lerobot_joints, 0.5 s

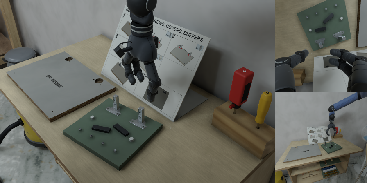R joints 105 56 -125 121 -67 -5 103, 609 -356 159, 0 -1 -100, 66 75 -1, 64, tips 0 -52 177, 15 35 163, -15 35 163. Torso joints 875. Base. Camera -70 -589 662, 76 28 -59, 33 -94 -1
{"j1.pos": 104.5, "j2.pos": 55.9, "j3.pos": -125.0, "j4.pos": 120.8, "j5.pos": -66.7, "j6.pos": -4.7, "j7.pos": 103.2, "grip.pos": 42, "thumb_x.pos": 0.0, "thumb_y.pos": -51.6, "thumb_z.pos": 176.7, "index_x.pos": 15.2, "index_y.pos": 34.6, "index_z.pos": 163.5, "middle_x.pos": -15.2, "middle_y.pos": 34.6, "middle_z.pos": 163.5, "t1.pos": 874.6, "forward.pos": 0.0, "left.pos": 0.0, "turn_left.pos": 0.0}

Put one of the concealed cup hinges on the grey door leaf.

{"j1.pos": 96.4, "j2.pos": 55.5, "j3.pos": -122.0, "j4.pos": 117.3, "j5.pos": -64.5, "j6.pos": -9.1, "j7.pos": 101.6, "grip.pos": 21, "thumb_x.pos": 0.0, "thumb_y.pos": -30.3, "thumb_z.pos": 158.9, "index_x.pos": 15.2, "index_y.pos": 24.2, "index_z.pos": 160.2, "middle_x.pos": -15.2, "middle_y.pos": 24.2, "middle_z.pos": 160.2, "t1.pos": 878.5, "forward.pos": 0.0, "left.pos": 0.1, "turn_left.pos": 0.0}
